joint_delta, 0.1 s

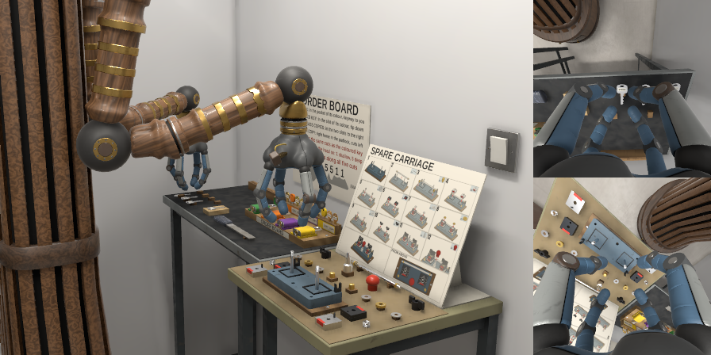R joints 13 -18 -1 130 0 -111 -97, 374 -303 185, 0 0 -100, 10 100 0, 78, tips 0 -49 179, 49 0 179, 0 48 179, -48 0 179. L joints 8 -4 24 101 2 -98 -80, 436 481 76, 0 0 -100, -67 74 0, 38, tips 0 28 179, 29 0 179, 0 -29 179, -29 0 179. Torso joints 679. Base. Camera -354 -1538 598, 46 86 -23, 88 -47 0

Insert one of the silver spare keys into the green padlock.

R500500500500500500500501t500500500i500500500m500500500r500500500 L500500499486500514501492t500495500i496500500m500505500r505500500 B500500500
